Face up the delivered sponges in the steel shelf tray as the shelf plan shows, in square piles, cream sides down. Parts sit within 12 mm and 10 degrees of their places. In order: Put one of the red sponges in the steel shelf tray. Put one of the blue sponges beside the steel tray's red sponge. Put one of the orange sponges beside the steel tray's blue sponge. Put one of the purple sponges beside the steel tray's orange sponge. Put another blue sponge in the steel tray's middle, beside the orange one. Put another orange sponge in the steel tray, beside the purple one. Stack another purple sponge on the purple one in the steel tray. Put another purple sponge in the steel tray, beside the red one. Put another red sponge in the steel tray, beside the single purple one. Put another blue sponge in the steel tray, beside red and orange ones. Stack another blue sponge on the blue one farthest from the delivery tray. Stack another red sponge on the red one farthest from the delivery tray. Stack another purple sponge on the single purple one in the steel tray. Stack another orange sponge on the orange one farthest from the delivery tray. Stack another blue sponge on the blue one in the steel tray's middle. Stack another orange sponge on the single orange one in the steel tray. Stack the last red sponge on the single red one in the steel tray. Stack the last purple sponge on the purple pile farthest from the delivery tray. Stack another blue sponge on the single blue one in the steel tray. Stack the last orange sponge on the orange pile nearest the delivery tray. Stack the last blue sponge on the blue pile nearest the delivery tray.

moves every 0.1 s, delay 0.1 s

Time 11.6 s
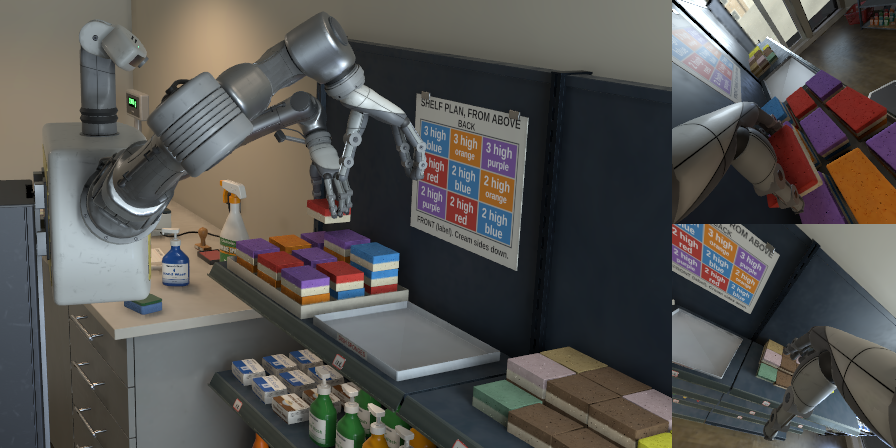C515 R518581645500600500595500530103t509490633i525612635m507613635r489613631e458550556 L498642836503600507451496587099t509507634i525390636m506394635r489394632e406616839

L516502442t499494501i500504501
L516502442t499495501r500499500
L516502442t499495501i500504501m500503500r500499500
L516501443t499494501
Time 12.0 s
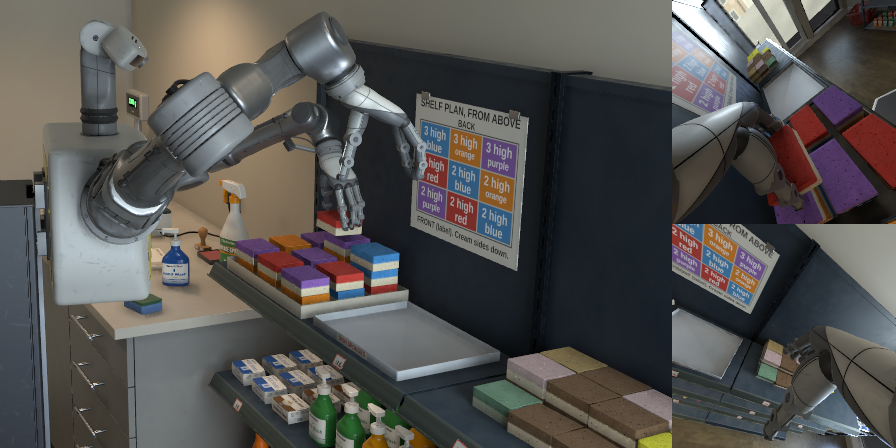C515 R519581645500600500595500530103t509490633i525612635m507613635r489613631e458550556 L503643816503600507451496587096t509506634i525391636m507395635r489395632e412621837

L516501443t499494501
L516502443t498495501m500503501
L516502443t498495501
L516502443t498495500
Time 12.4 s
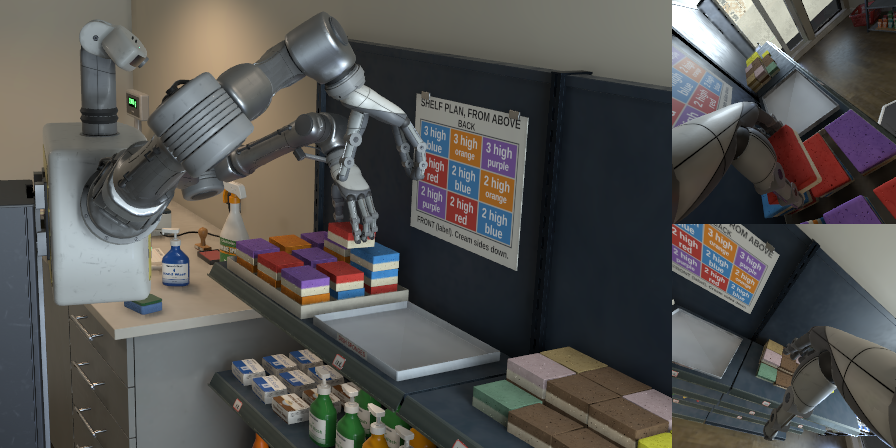C515 R519581645500600500595500530103t509490633i525612635m507613635r489613631e458550556 L511644789503600506451496587094t510505634i525392636m507396635r489394632e422625832

L516502443t498495500
L515502443t498496500m500503500
L515505445t498496500i500503500
L514510449t498497500i500501500m500502500r500499500
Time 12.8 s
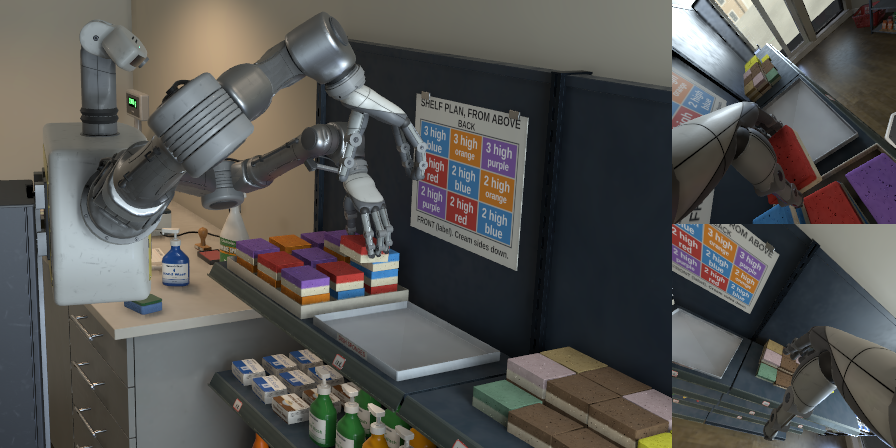C515 R519581645500600500595500530103t509490633i525612635m507613635r489613631e458550556 L518646766503600506451496587092t510503634i525393636m507397636r489394632e436628823

L510522461t497499500m500501500
L505535476t497500500i500498500
L501542490t498500500i500500499r500499499
L499542498t499500500
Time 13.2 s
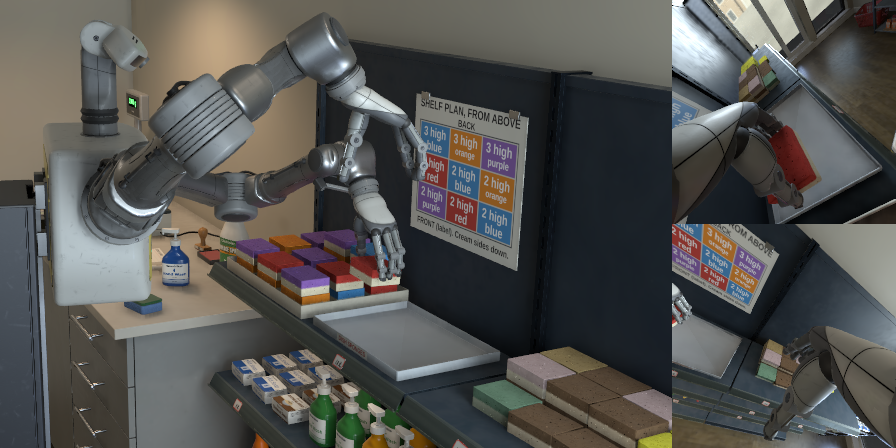C515 R519581644500600500595500530103t509490633i525612635m507613635r489613631e458550556 L523652750503600506451496587092t510504634i525393636m507397636r489393632e444634815

L498531502t499499500
L498520502t499500500i500499500r500501500
L499508501t499500500
Lt499500500
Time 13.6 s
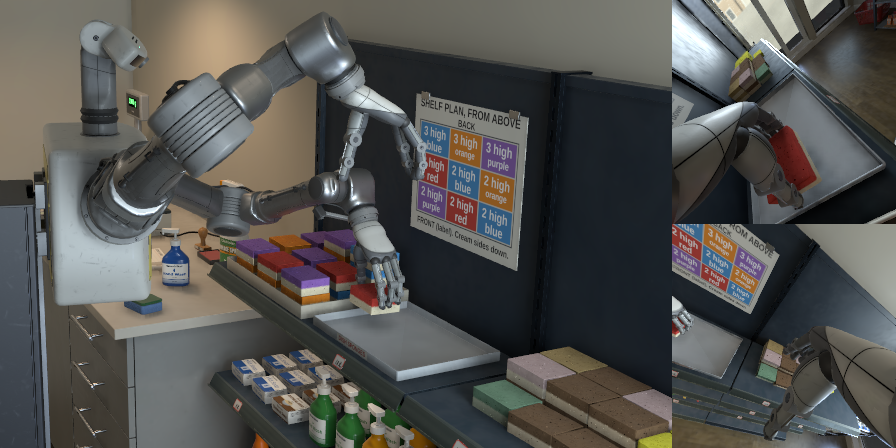C515 R519581645500600500595500530103t509490633i525612635m507613635r489613631e458550556 L523668748503600506451496587093t510504634i525393635m507397636r489392631e440641813

Lt499499500
Lt499499500
hold
L498500501
L498500502
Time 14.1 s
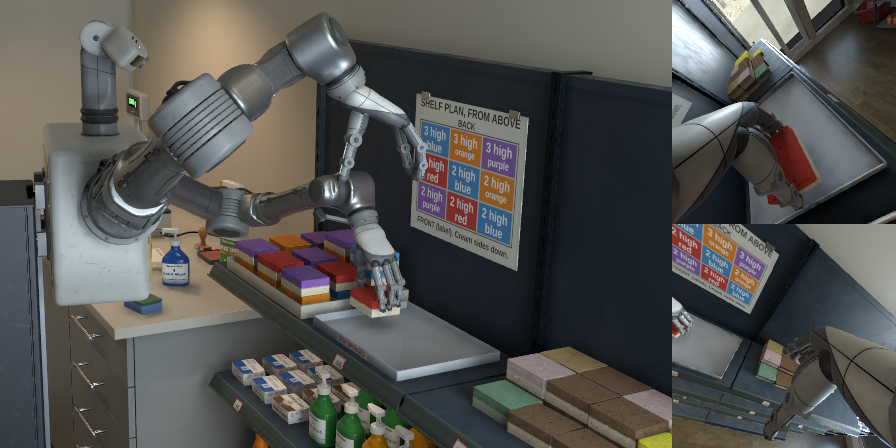C515 R519581644500600500595500530103t509490633i525612635m507613635r489613631e458550556 L523668748503600506451496587094t509505634i525393636m507397636r489393631e440642813

L498500502
hold
hold
L499505501500501500500
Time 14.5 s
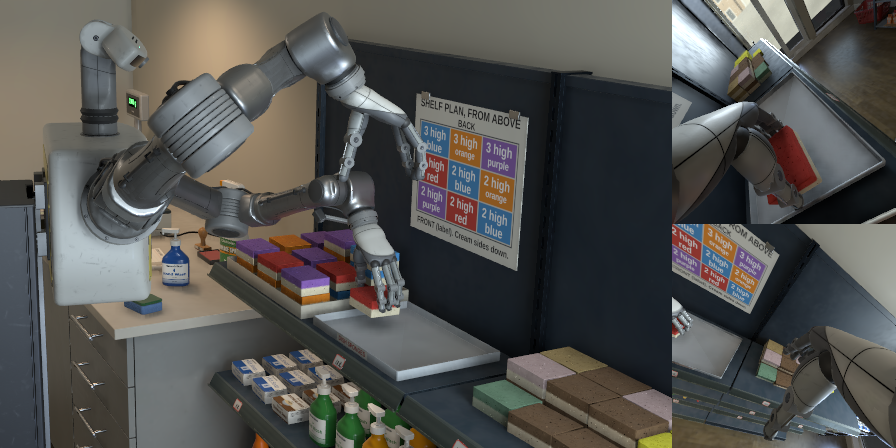C515 R519581644500600500595500530103t509490633i525612635m507613635r489613631e458550556 L523669749503600506451496587094t509505634i525393636m507397636r489393631e440642813

L499510501500501501500
L499515502
L498515502
L497512502m500501500
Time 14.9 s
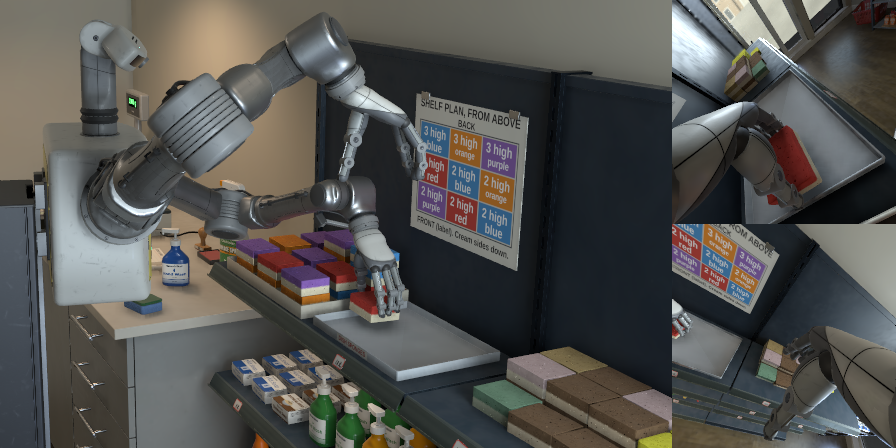C515 R519581644500600500595500530103t509490633i525612635m507613635r489613631e458550556 L523672749502600506452496588094t509505634i525393636m507397636r489393631e439643813

L497506502t500501500m500499500
Li500499500r500499500
L499500501t500501500i500498500m500498500r500498500
Lt500501500i500498500
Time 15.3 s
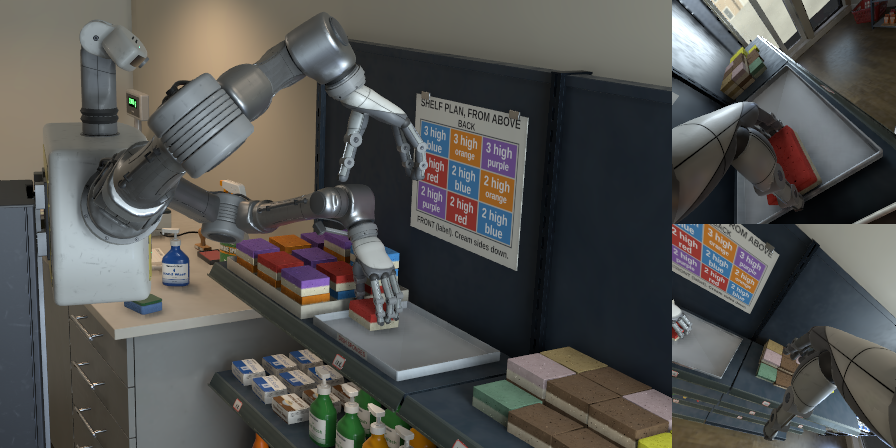C515 R519581644500600500595500530103t509490633i525612635m507613635r489613631e458550556 L523676750502600506452496588095t509506634i525393636m507396636r489393631e438645812

Lt500503499i500497499m500497500r500496500
L498495500t499506498i500495498m500492500r500493499
L498489500t499506497i500495498m500491499
L498476501t500504498
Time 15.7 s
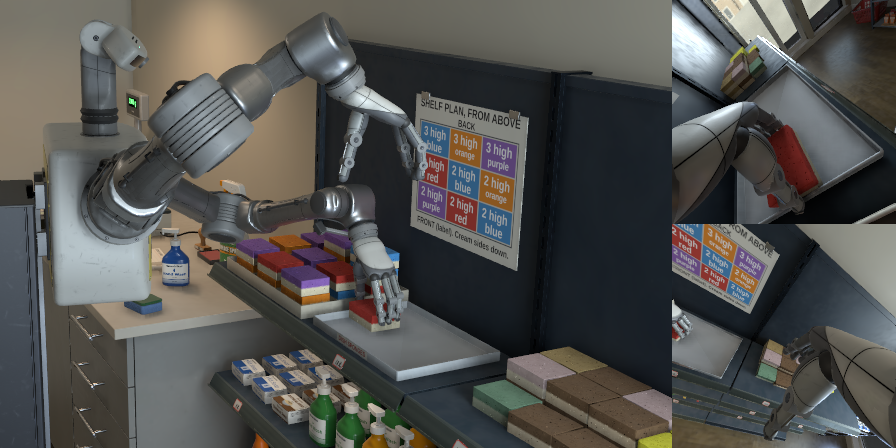C515 R519581644500600500595500530103t509490633i525612635m507613635r489613631e458550556 L523676750502600506452496588103t509509633i525389635m507392636r489388631e438644812

L498466504t500501500i500499500
L499460516
L499461529499499501500t500499501
L499468542
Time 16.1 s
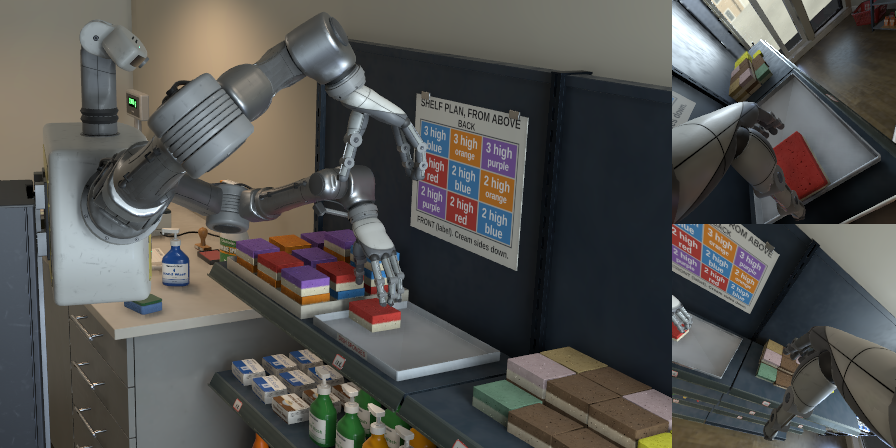C515 R519581644500600500595500530103t509490633i525612635m507613635r489613631e458550556 L523664752503600506452496588104t508513632i525385634m507385635r489385630e440638815

L499476550499499501500
L500481553499499502500
L500482553
L500482552499499501500
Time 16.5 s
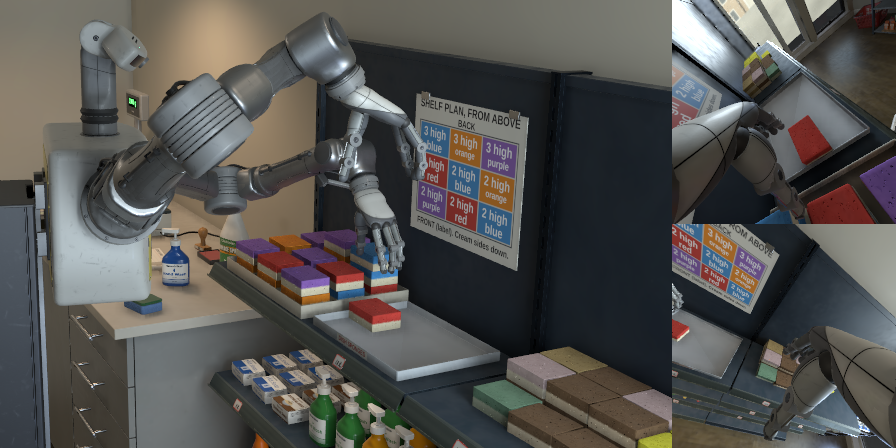C515 R519581645500600500595500530103t509490633i525612635m507613635r489613631e458550556 L523653771501600505451497587104t508512632i525386634m507385635r489385630e436629823

L499482551500499501500
L499487546500499501500
L499494539500499501500
L499503525
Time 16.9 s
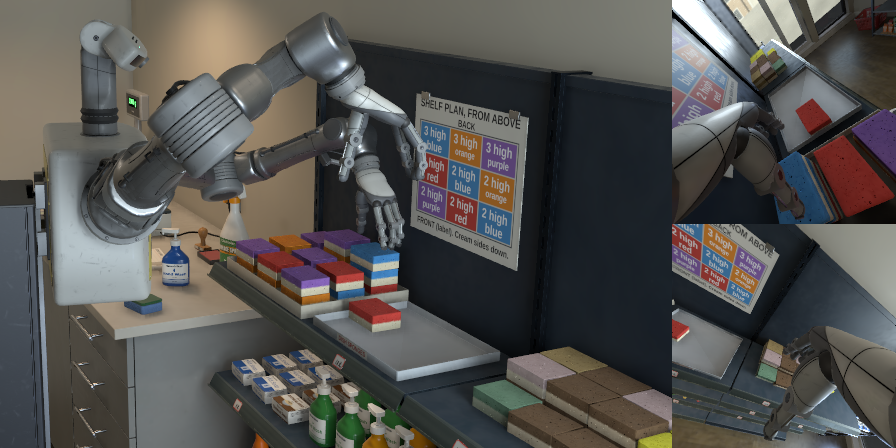C515 R519581645500600500595500530103t509490633i525612635m507613635r489613631e458550556 L524647791500600503450497587104t508512632i525386634m507385635r489385630e433623827

L499506512
L499505503
hold
hold
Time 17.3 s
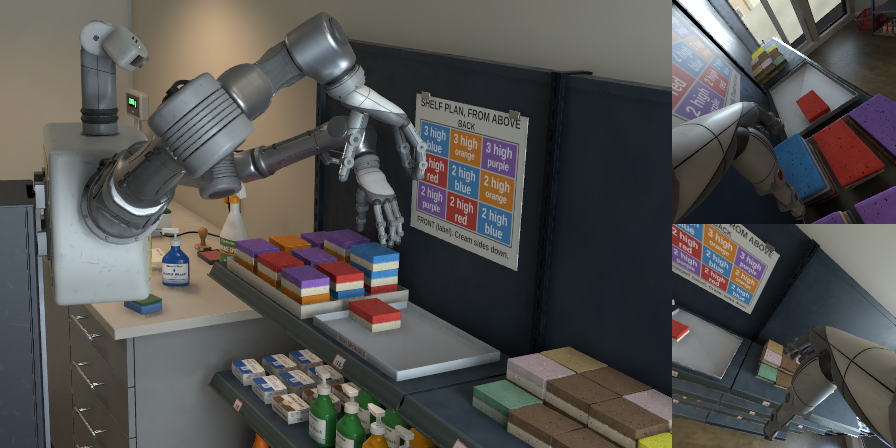C515 R519581645500600500595500530103t509490633i525612635m507613635r489613631e458550556 L524648798499600503450497586104t508512632i525386634m507385635r489385630e431622828

hold
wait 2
L499499500
L500499499
hold
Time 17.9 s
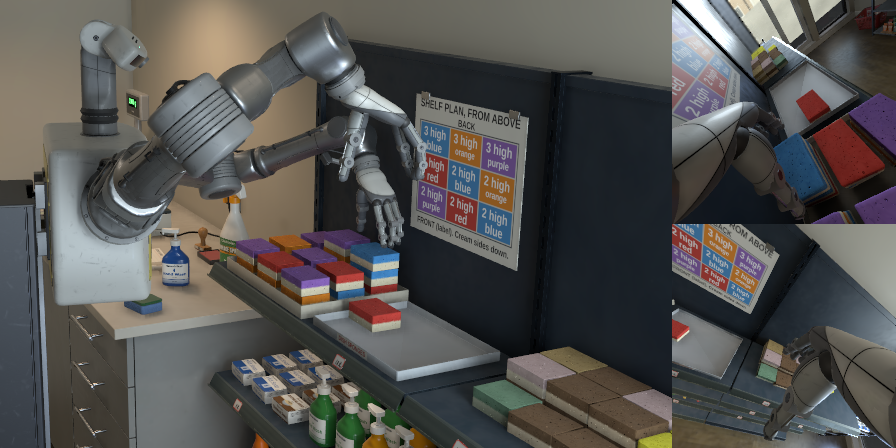C515 R519581645500600500595500530103t509490633i525612635m507613635r489613631e458550556 L524648798499600503450497586104t508512632i525386634m507385635r489385630e432622828

hold
L498499500
hold
L498504500
L498513500500500501500
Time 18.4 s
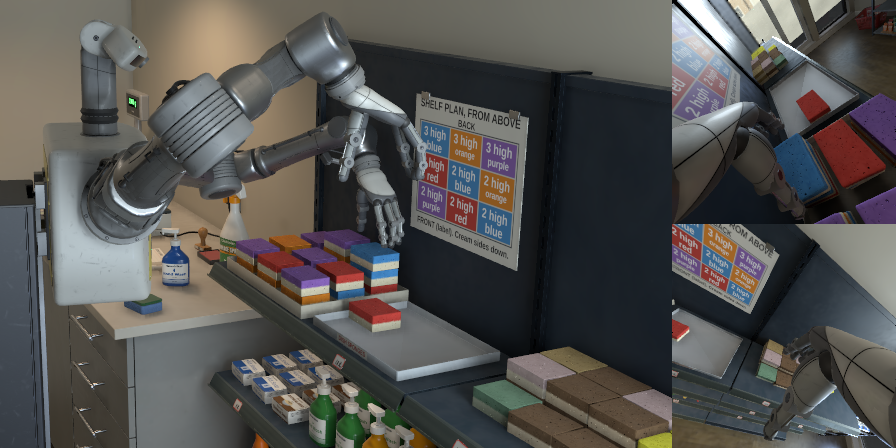C515 R519581645500600500595500530103t509490633i525612635m507613635r489613631e458550556 L524648798499600503450497586104t508512632i525386634m507385635r489385630e432622828

L499520499t500498501i500501500m500501500r500503501
L499521499t500493502i500503501m500503500
L499518499t500497501i500501501m500502501r500501501
L498511500t501496501i500503502m500505501r500503500
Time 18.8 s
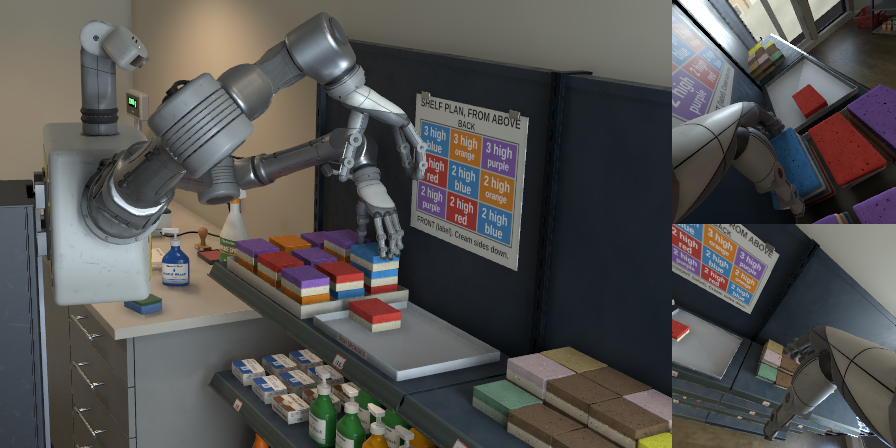C515 R519581645500600500595500530103t509490633i525612635m507613635r489613631e458550556 L524656798498600503450496586104t509509633i525387634m507387635r489387631e431625827

L498505500i500504501r500505500
Lt500499500i500502501m500501500
L499501500t500494502i500502501r500503500
L499501500t500493502m499500500r500501500
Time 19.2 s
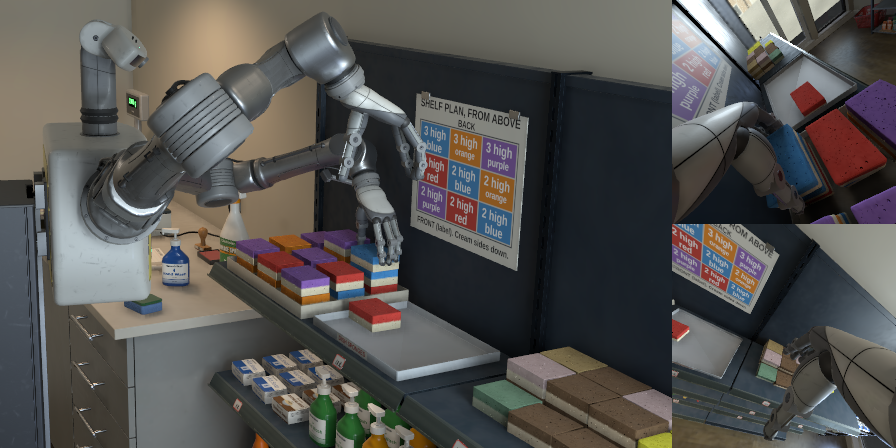C515 R518581645500600500595500530103t509490633i525612635m507613635r489613631e458550556 L524659798498600503450496586103t509509633i525388635m507390636r489391631e431627827

L499497500t500490502i500505501m500503500
L499490500t500491502i499506502r500502500
L500480498t500492502m500503500
L501471492t500492502i499504501r500502501
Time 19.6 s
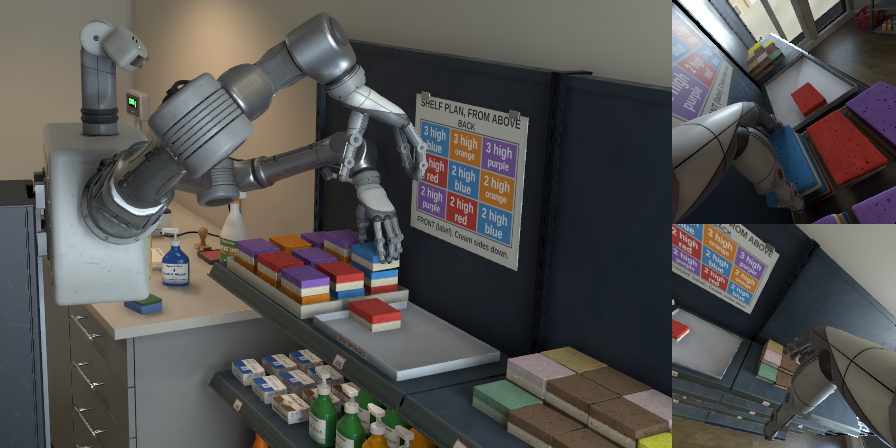C515 R519581645500600500595500530103t509490633i525612635m507613635r489613631e458550556 L524657798498600503450496586100t509507634i525389635m507392635r489392631e431626827

L506474481t500492502i500502501r500502501
L512487467t500492501
L517502455500501500500t500492501r500501500
L519510450t499495501i500503501
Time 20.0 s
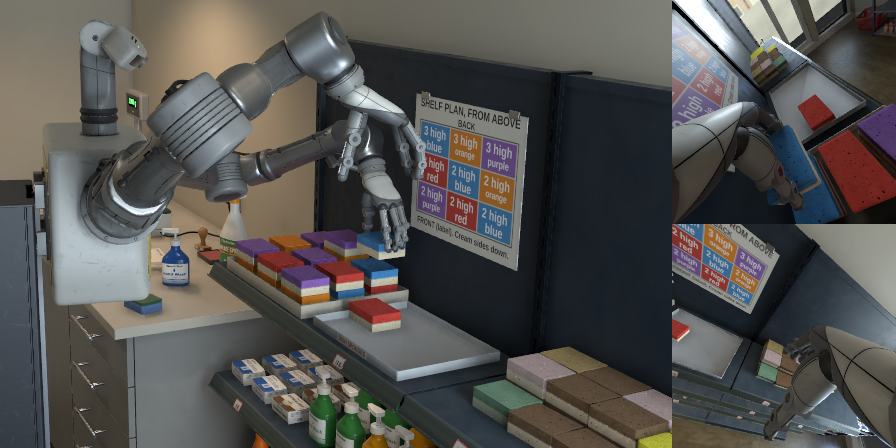C515 R518581645500600500595500530103t509490633i525612635m507613635r489613631e458550556 L528649788498600504450496586097t510505635i525390636m506392635r489393632e436623825

L520515448499501500500t499496501i500504501m500502500
L519516449499501499500t499496501
L517517453500501499500t499495500m500501500
L513520462500501499500t499494500i500501500r500501500
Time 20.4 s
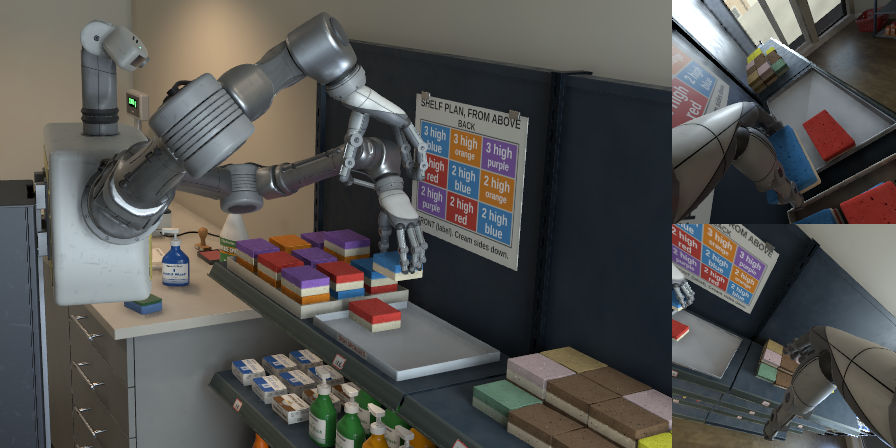C515 R519581644500600500595500530103t509490633i525612635m507613635r489613631e458550556 L536655768498600503451496587095t510504635i525392636m506393635r489393631e446628816

L509520474t498495500i500502500m500501500
L504516487t498495500m500502500
L500511496t498496500i500503500m500503500
Lt498497500i500502500
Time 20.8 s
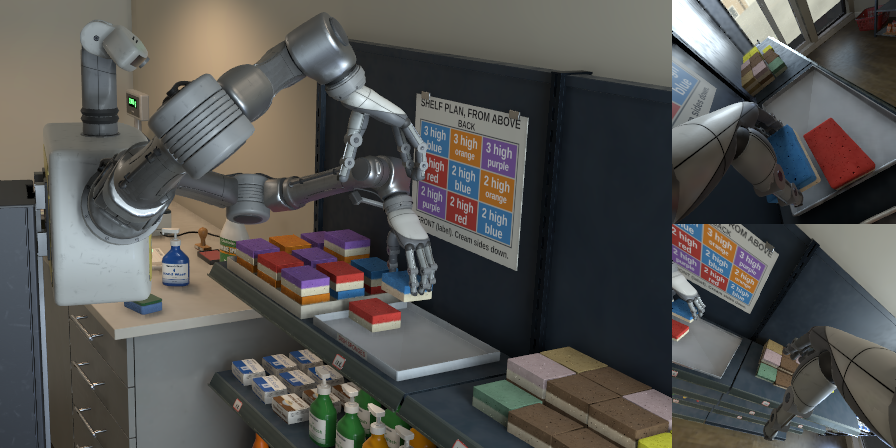C515 R519581644500600500595500530103t509490633i525612635m507613635r489613631e458550556 L540663758498600503452496587093t510502634i525393636m506393635r489393631e451632809

Lt498498500i500501500m500502500
Lt498499500m500501500
Lt498500500
L499502500t498501500i500499500
L499507501t499500500i500501500
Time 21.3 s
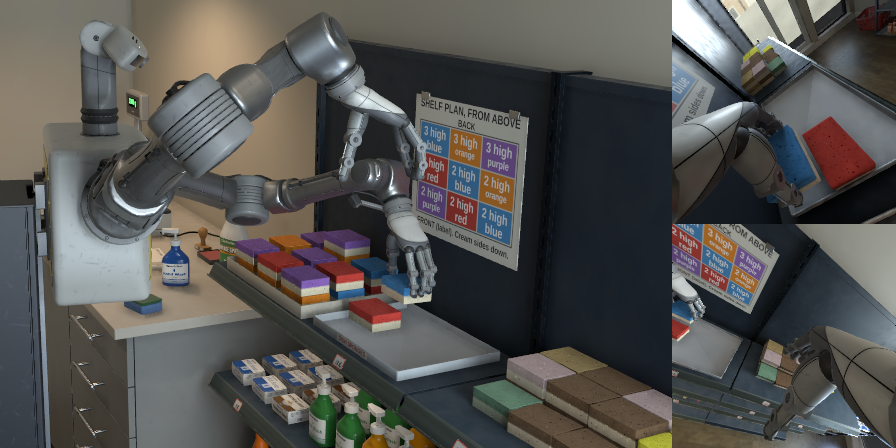C515 R519581644500600500595500530103t509490633i525612635m507613635r489613631e458550556 L540664758498600503452496587092t510503634i525394636m506394635r489394631e451633808

L499514502
L499520502i500501500
L498523501
L497521502
